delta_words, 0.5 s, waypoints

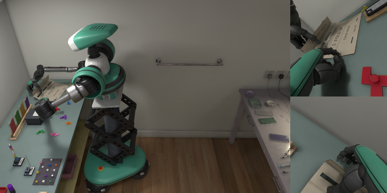R -881 1264 1682, 10 100 -2, -99 10 12, 73, tips 15 2 125, 21 90 125, 4 91 125, -13 91 121, -27 93 108. L -767 1330 1566, -8 96 25, 31 26 -91, 0, tips 33 -78 94, 29 -110 121, 5 -40 64, -10 -37 59, -22 -37 54. Base. Camera 1322, 0 61 79, 100 0 0

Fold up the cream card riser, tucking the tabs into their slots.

R right 4 down 4 near 6 tipnear 1 cw 3 tipright 12t500499500i500501501m500500500r500500500l500500501 L left 1 down 12 near 3 tipnear 2 tipright 1t500500501i497513504m500500500r500500500l500501501 B500500500
